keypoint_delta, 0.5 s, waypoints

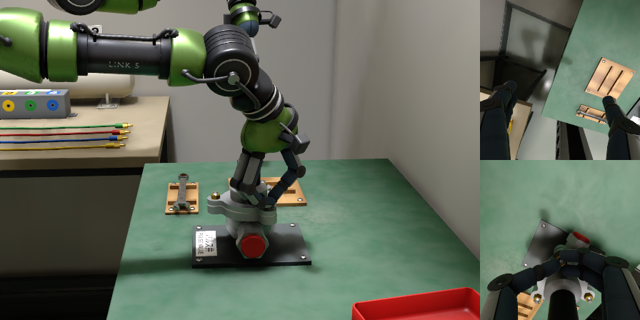R 44 366 886, 1 100 0, -80 1 -60, 0, tips 0 -8 128, 12 8 130, -12 9 131. L 7 264 1349, 0 100 -1, 32 -1 -95, 126, tips 0 75 145, 12 -73 147, -12 -74 147. Base. Camera 457, 0 32 95, 100 0 0

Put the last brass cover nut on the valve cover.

R500502500519500513482501486t500487502i500509500m500511500 L501500500t500500500i500500500m500500500 B500500500
